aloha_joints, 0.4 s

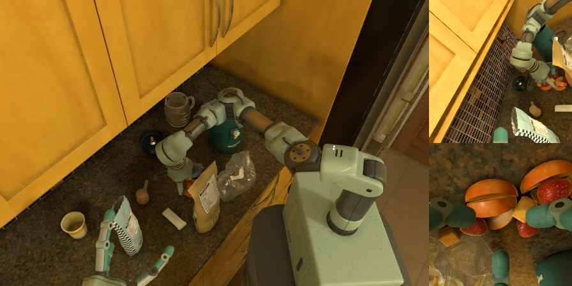R joints 63 62 -69 115 126 -132 -163, 390 -373 988, -14 -16 -98, -13 -97 18, 50, tips 0 -33 134, 29 17 134, -29 17 134. L joints 71 19 -17 86 -91 104 -165, 481 39 1416, -26 -96 -7, -94 26 -20, 142, tips 0 82 147, 71 -41 147, -71 -41 147. Torso joints 470. Base. Camera 332 348 2105, -4 -62 -78, -100 5 1
[1.242, 0.335, -0.300, 1.495, -1.582, 1.819, -2.888, 1.00, 0.000, 0.082, 0.147, 0.071, -0.041, 0.147, -0.071, -0.041, 0.147, 1.095, 1.090, -1.200, 2.008, 2.201, -2.309, -2.849, 0.35, 0.000, -0.033, 0.134, 0.029, 0.017, 0.134, -0.029, 0.017, 0.134, 0.470, 0.000, 0.000, 0.000]

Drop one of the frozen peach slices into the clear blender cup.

[1.242, 0.335, -0.299, 1.497, -1.582, 1.818, -2.886, 1.00, 0.000, 0.082, 0.147, 0.071, -0.041, 0.147, -0.071, -0.041, 0.147, 1.102, 1.047, -1.228, 1.986, 2.226, -2.354, -2.894, 0.36, 0.000, -0.032, 0.134, 0.029, 0.017, 0.134, -0.029, 0.017, 0.134, 0.470, 0.000, 0.000, 0.000]
